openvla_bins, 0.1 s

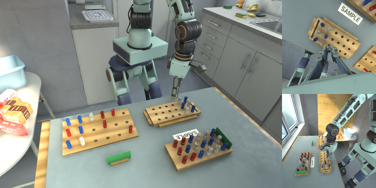R 148 6 753, -4 78 62, -44 55 -71, 13. Base. Camera 563, 4 -78 -63

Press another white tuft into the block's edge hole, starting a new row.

128 132 131 128 128 128 0 128 128 128
